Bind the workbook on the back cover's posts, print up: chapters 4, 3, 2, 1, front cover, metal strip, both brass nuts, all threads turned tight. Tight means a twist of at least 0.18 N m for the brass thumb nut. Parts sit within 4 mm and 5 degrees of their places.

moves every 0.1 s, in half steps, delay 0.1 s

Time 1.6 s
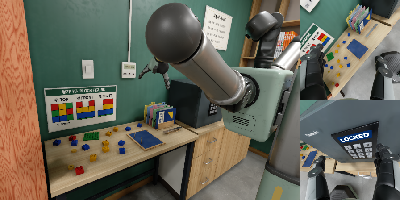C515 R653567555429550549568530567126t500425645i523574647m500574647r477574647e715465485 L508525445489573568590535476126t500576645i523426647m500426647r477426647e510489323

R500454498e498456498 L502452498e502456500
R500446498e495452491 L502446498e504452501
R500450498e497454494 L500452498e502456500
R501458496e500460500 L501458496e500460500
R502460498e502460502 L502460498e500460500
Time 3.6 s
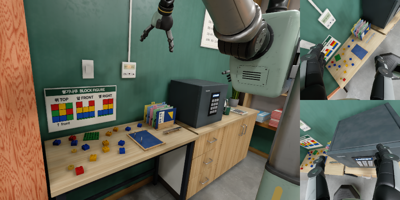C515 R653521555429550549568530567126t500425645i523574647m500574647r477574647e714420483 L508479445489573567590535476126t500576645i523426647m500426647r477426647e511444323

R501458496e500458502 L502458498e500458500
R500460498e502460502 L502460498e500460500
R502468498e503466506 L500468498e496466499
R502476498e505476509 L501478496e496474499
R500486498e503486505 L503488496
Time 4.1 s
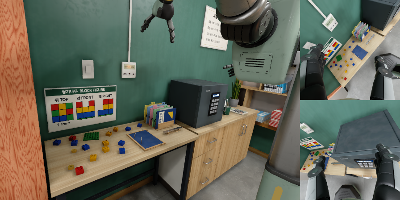C515 R653512555429550549568530567126t500425645i523574647m500574647r477574647e715409484 L508469446489573568590535476126t500576645i523426647m500426647r477426647e511434323

Re500496500 L502494498
hold
hold
hold
R503498496
R499508492493504505500t500503500i500497500m500497500r500497500 L494508501505496495500
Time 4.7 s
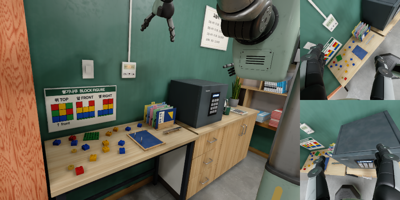C515 R653511555429550549568530567126t500425645i523574647m500574647r477574647e715408485 L508468446489573567590535476126t500576645i523426647m500426647r477426647e510432323

R492526485480508515500t500507500i500493500m500493500r500493500 L479526509513486482500
R475546474460512525500t500509500i500491500m500491500r500491500 L461554519521474466500
R452566465443516535500t500510500i500490500m500490500r500490500 L446584527527462453500
R429572456432514537500t500509500i500490500m500490500r500490500 L444604525525456447500
R410566447429510535500t500508499i500489499m500489499r500489499 L453614518521454446500
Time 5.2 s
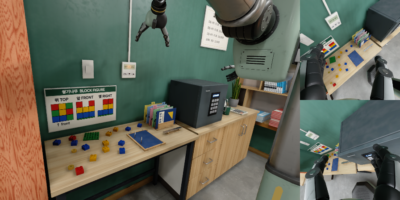C515 R647521550424550542565559548112t500434646i523564647m500564647r477564647e719416492 L500480450493565576599515497126t500576645i523426647m500426647r477426647e503451323

R401554440431504529500t500506499i500489499m500489499r500489499 L466620510517454450500e502678514
R398542434434496523500t500506500i500489500m500489500r500489500 L479622503512454453500e525654505
R399530430437490516500t500507499i500490500m500490500r500490500 L491622495508454455500e541624497
R397520427440488508500t500508499i500489500m500489500r500489500 L500622488506454456500
R399512424443484500500t500509500i500489500m500489500r500489500 L510622483502456458500
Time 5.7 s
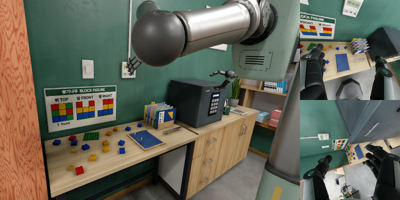C515 R620535533412547511547588498086t500444645i523547647m500547647r477547647e722437506 L491513453488558581586466537126t500576645i523426647m500426647r477426647e506494325

R400504418444480494500t500510500i500488500m500488500r500488500 L519622482500458458500
R411498415448478485500t500510500i500488500m500488500r500488500 L527614481499462462500
R426494417455476472500t500510500i500488500m500488500r500488500 L533600480496466467500
R440492421461476462500t500510500i500488500m500488500r500488500 L537590479494468469500
R464492441472482454500t500510500i500488500m500488500r500488500 L539580479494470471500
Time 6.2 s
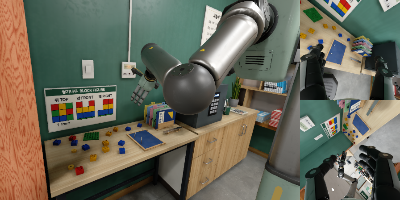C515 R594536510419551471559573465056t500457645i523530647m500530647r477530647e719463517 L496545449482564575548440564126t500576645i523426647m500426647r477426647e522515323

R486492458485486446500t500511500i500494500m500494500r500494500e417614549 L543576480496474473500
R498494469493490445500t500512500i500495500m500495500r500495500 L541568479495476477500
R508494487500496454500t500512500i500496500m500496500r500496500 L537552481494480481500
R514492504507502465500t500512500i500497500m500497500r500497500 L530536486496486485500e528520502
R519492511510504471500t500504499i500497499m500497499r500497499 L528530488496488487500e526518504
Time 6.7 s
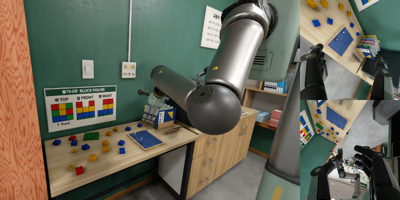C515 R589535500450575456586536463029t500472645i523519647m500519647r477519647e699489529 L506565444481572567516435575126t500576645i523426647m500426647r477426647e534523321

R519492511510504471500t500513496i500492498m500492498r500492498 L530532488495488489500
R516492512508506473500t500502500i500500501m500500501r500500501e450472527 L528530490495488489500
R516490516510508473500t500501500i500501500m500501500r500501500e462438529 L528530490496488487500
R519484523514510474500t500499502i500504501m500504501r500504501e474418525 L530530488496488487500
R523478527515512476500i500502500m500502500r500502500e481412518 L534530486496488487500
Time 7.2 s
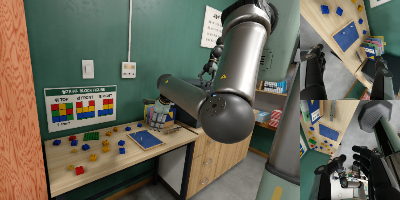C515 R594533504469588465591516461017t500481644i523515646m500515646r477515646e687483536 L513574441482577561500438578126t500576645i523426647m500426647r477426647e542527321

R523476527517512478500e480410513 L536526487496488487500
R522476529517514478500t500501500e479410509 L536528487494488487500
R522476529517514478500e471412502 L536530487494488487500
R525470536521518477500e472402496 L555540483493482481500
R527464540523520477500e475400491 L576550478489476474500
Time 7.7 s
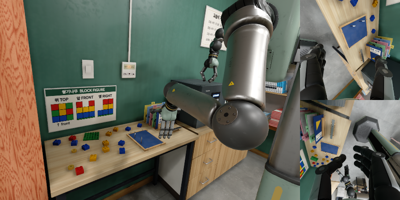C515 R600527513486597482587503451019t500481645i523517646m500517646r477517646e681459539 L523582438485582555483443580126t500576645i523426647m500426647r477426647e549530321

R527464538523518481500e478410485 L595554472484470472500
R523470527518514486500e486432486 L605550472482468469500
R514482516511510493500e491460489 L602542476484472472500
L583530481487478476500e541512512
R502498500 L560520486490486483500e525508511
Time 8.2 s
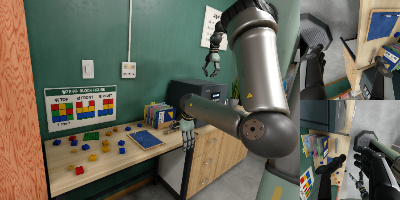C515 R606520522500600500579500438018t500481645i523517646m500517646r477517646e677438536 L548596431496591541450462578126t500576645i523426647m500426647r477426647e567535323

L544512492492490487500
L525506493
L511502495498498498500
L503500496
hold
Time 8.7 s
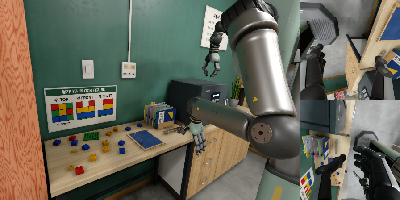C515 R606520522500600500579500438018t500481645i523517646m500517646r477517646e677438536 L558599429502594535440473575126t500576645i523426647m500426647r477426647e571536324

hold
hold
hold
R501498494
hold
hold
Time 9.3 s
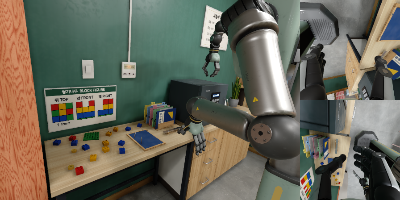C515 R606520522500600500579500438018t500481645i523517646m500517646r477517646e677438536 L558599429502594535439473575126t500576645i523426647m500426647r477426647e571536325

hold
B502502499
B507507496
B513515492
B520522488
B527528485
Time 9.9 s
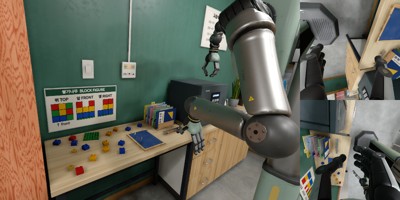C515 R605520522499600500578501437018t500481645i523517646m500517646r477517646e675438535 L555599430502594535441473576126t500576645i523426647m500426647r477426647e566536325

B532534482
B537540479
B541543476
B545546474
B546548473
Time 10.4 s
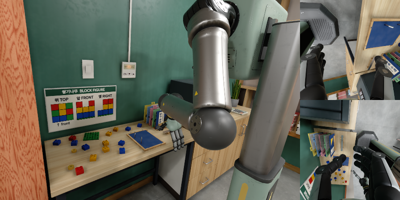C515 R586520524500600500573500432018t500481645i523517646m500517646r477517646e657438532 L530599436505594535446473580126t500576645i523426647m500426647r477426647e534536331

B547549473
R498498498 B547549474
B546548474
B544546474
B540542477
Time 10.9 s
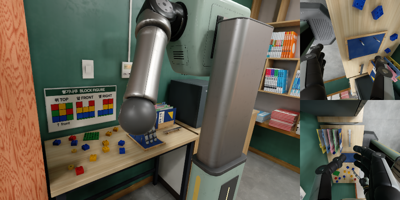C515 R561520530500600500566500425018t500481645i523517646m500517646r477517646e634438530 L497599448508594534454473585126t500576645i523426647m500426647r477426647e491536343

B537539479
B532534482
B526528484
B520522488
B513514492
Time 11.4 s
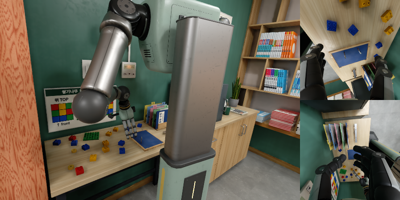C515 R543520536500600500560500420018t500481645i523517646m500517646r477517646e616438531 L472600459511594533461473588126t500576645i523426647m500426647r477426647e459536354

B507507496
hold
hold
hold
hold
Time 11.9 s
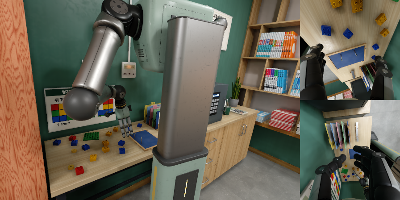C515 R541520537500600500559500419018t500481645i523517646m500517646r477517646e613438531 L469599461511594533463473589126t500576645i523426647m500426647r477426647e453536357

hold
hold
hold
hold
R500502498
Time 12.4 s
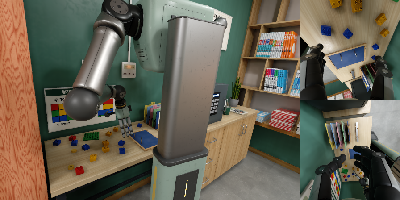C515 R540520537500600500559500419018t500481645i523517646m500517646r477517646e613438531 L468600461511594533462473589126t500576645i523426647m500426647r477426647e453536357

R495522507498500502500e494498503
R487548518495498503500
R480576532495498503500
R476598541495500503500
R473610547497500504500
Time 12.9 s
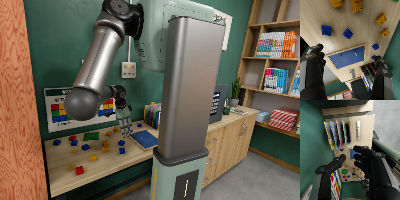C515 R538530541498600497559499420018t500481645i523517646m500517646r477517646e610441534 L469599461511594533462473589126t500576645i523426647m500426647r477426647e453536357

R474608545499500504500
R474608543e450546527
R472610543504500501500
R470608544506500499500
R472606543506500499500
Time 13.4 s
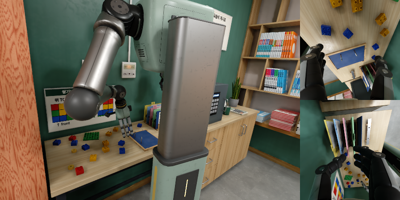C515 R530560554497600495559498420018t500481645i523517646m500517646r477517646e597455542 L469599461511594533462473589126t500576645i523426647m500426647r477426647e453536357

R477588537506500497500
R482572528
R485548518504500499500
R492530511504498499500
R495512505
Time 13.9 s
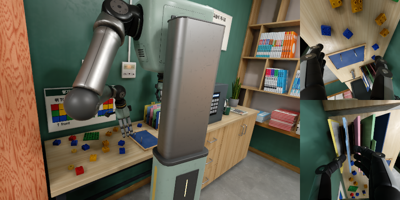C515 R525583563500600499560499420018t500481645i523517646m500517646r477517646e583468546 L468599461511594533462473589126t500576645i523426647m500426647r477426647e453536357

hold
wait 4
R502498498
hold
hold
hold
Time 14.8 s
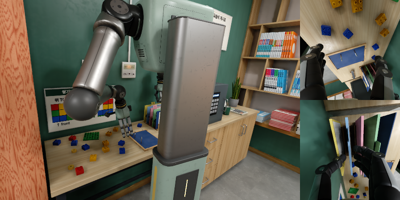C515 R524585564500600500560500420018t500481645i523517646m500517646r477517646e582469546 L468599461511594533462473589126t500576645i523426647m500426647r477426647e453536357

R500522500e484506502
R500546502e478522501
R500548502
R500536500502502500500
R500524498
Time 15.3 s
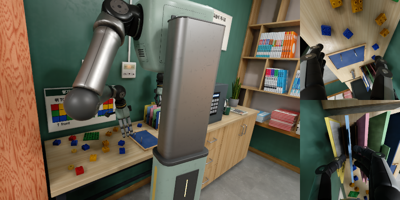C515 R524593565500600500560500420018t500481645i523517646m500517646r477517646e578472546 L468599461511594533462473589126t500576645i523426647m500426647r477426647e453536357

R501514496
R500506498
hold
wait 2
Rt500504500i500497500m500497500r500497500
Rt500505500i500496500m500495500r500495500
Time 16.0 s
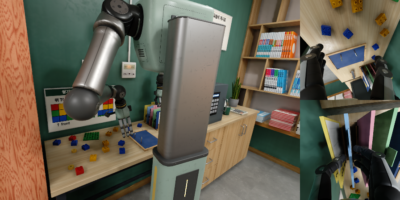C515 R524597565500600500559500420018t500481645i523517646m500517646r477517646e577475546 L468599461511594533462473589126t500576645i523426647m500426647r477426647e453536357

Rt500505500i500496500
Rt500505500i500495500m500495500r500495500
Rt500505500i500495500m500495500r500495500
Rt500505500i500495500m500495500r500495500
Rt500501500i500495500m500495500r500495500
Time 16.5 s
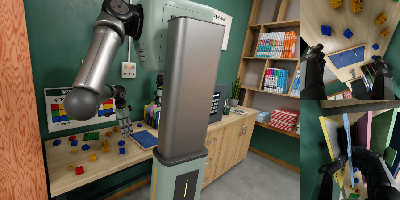C515 R524597565500600500559500420006t500487645i523511646m500511647r477511647e577475546 L468599461511594533462473589126t500576645i523426647m500426647r477426647e453536357

Ri500498500m500500499r500500499
Rt500513494i500495497m500494497r500494497
Rt500525487i500490495m500489495r500489495
Rt500532480i500485492m500484492r500483492
Rt500530481
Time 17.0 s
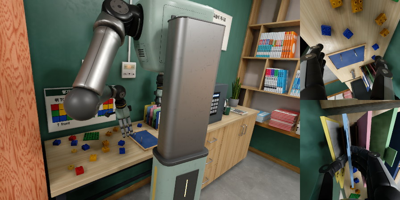C515 R524597565500600500559500420002t500489645i523509646m500509646r477509646e577475546 L468599461511594533462473589126t500576645i523426647m500426647r477426647e453536357

R500488498i500484492m500483492
R500474498
R498454500500500500500
R498434498
R500412498
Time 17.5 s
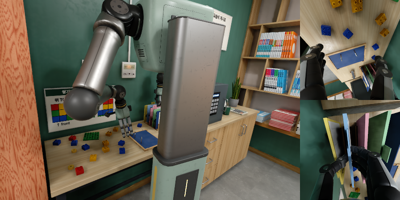C515 R524592565500600500559500420001t500490644i523508646m500509646r477509646e579472546 L469599461511594533462473589126t500576645i523426647m500426647r477426647e453536357

R500390498
R501382496
R501378496e521430491
R501380494498500500500e518432488 L500500498
R499378494496502499500e518436486
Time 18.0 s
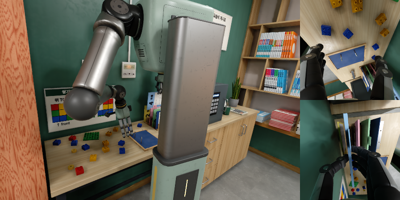C515 R524563565500600501559501420001t500491644i523508646m500509646r477509646e586456545 L469599461511594533462473589126t500576645i523426647m500426647r477426647e453536357

R497398479486510502500
R493426459469520504500
R495462445459526505500e503488496
R494490439455530506500e506502499
R494508437455532506500e512528504
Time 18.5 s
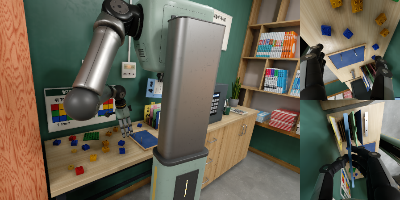C515 R523540557496598482549486414001t500491644i523508646m500509646r477509646e591446542 L468599461511594533462473589126t500576645i523426647m500426647r477426647e453536357

R494518437455532508500t500528482e518546504
R494528437455530508500e524554503
R496538437455530508500e526566500
R496548437455530508500e531580496
R497558435455530508500e533584494
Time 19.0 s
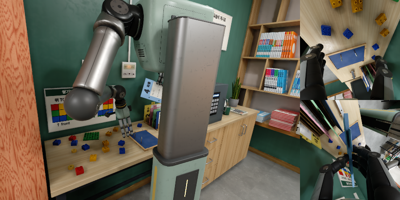C515 R521546539480582446525451416001t500491644i523509646m500509646r477509646e597458542 L468600461511594533462473589126t500576645i523426647m500426647r477426647e453537357

R497564435455530506500e530584488
R497566435457532506500e530582484 Le500500502
R495568433456532508500t500527484i500483492r500482491
R495566435456532508500
R497568433455532508500
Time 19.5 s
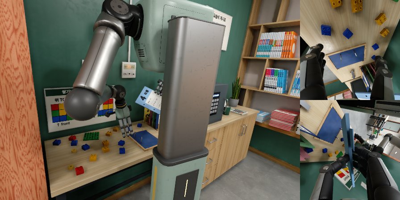C515 R519563521457552427508421439000t500491644i523509646m500509646r477510647e605480538 L469599461511594533462473589126t500576645i523426647m500426647r477426647e453536357

R497568433455532508500
R495572431456530508500
R496576429456530508500
R495586433459530507500
R496600443465526505500
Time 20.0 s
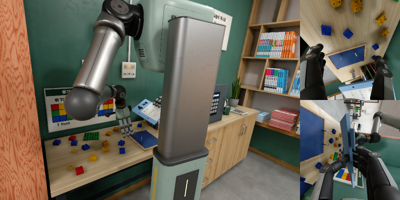C515 R517582503433517428501403477000t500491644i523509647m500509647r477510647e611505527 L469599461511594533462473589126t500576645i523426647m500426647r477426647e453536357

R496602453471522504500
R496588467481516504500
R497572475488510502500
R496550485494506501500
R497530490t500526485i500481491m500481491r500481491
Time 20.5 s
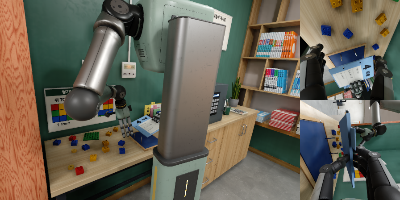C515 R516606493421498439502400501000t500491644i523510647m500510647r477510647e601528513 L469599461511594533462473589126t500576645i523426647m500426647r477426647e453536357

R499510494498502500500
R501500496
hold
hold
R498504498501500504500
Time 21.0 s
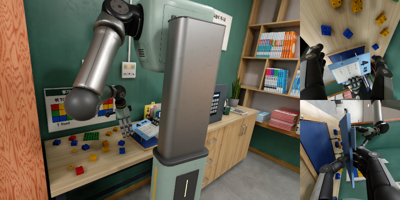C515 R516610492420497440502400503000t500491644i523510647m500509647r477509647e599531511 L469599461511594533462473589126t500576645i523426647m500426647r477426647e453536357

R498510498
R499510496502498502500
R498508498
R498506498500500502500
R502506498
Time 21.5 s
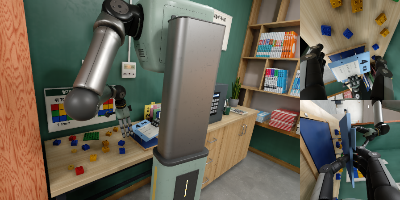C515 R515612492420496440504400502000t500491644i523510647m500509647r477509647e595533510 L468600461511594533462473589126t500576645i523426647m500426647r477426647e453536357

R502508498
R500508500
R500506498
hold
hold
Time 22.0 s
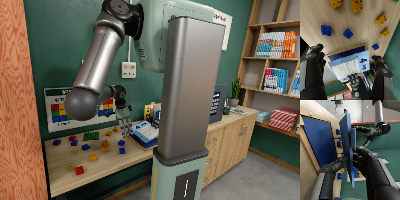C515 R515614492420495440504400502000t500491644i523510647m500509647r477509647e593535509 L468600461511594533462473589126t500576645i523426647m500426647r477426647e453536357

Rt500525486i500480490
R500498498502500498500t500519490i500485493m500486493r500486493
R500496498505500495500t500507497i500495498m500495498r500495498
R500496500508500489500t500499500i500501500m500501500r500501500
R498496498513500482500
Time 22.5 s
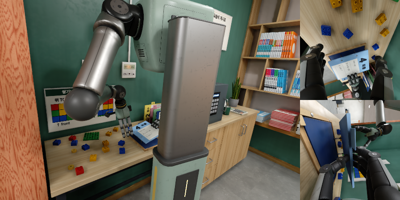C515 R515614492420498440502400500001t500490644i523510647m500510647r477509647e594534510 L468600461511594533462473589126t500576645i523426647m500426647r477426647e453536357

R499498496517500478500i500501500m500501500r500501500
R499502496519500476500t500500499r500501500
R497506495520500474500t500498500i500502500m500503500r500503500
R495512495520500472500t500493500i500506500m500506500r500506500
R493518493520500472500t500492501
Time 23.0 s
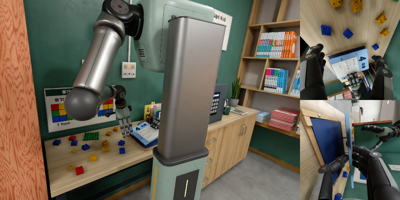C515 R515616491422524442482403485006t500488644i523512647m500512647r477512647e605526514 L469600461511594533462473589126t500576645i523426647m500426647r477426647e453536357

R495524493520500474500t500492501i500503500
R495526495520500474500t500494500i500501499e502488512
R497524495517500476500e498490512
R498520498515500482500
R502514498510500487500
